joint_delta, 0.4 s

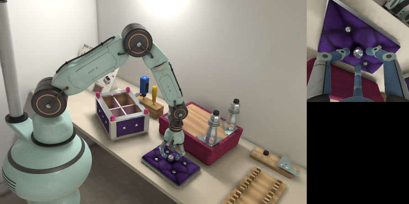R joints 37 47 104 5 26 -128, 388 -299 75, -1 0 -100, 5 100 0, 46, tips 0 -31 147, 27 15 147, -27 15 146. Torso joints 321. Base. Camera -397 -807 903, 66 55 -51, 66 -75 6

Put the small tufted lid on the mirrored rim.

R498529495504470497501i501500500m501500500 B500500500
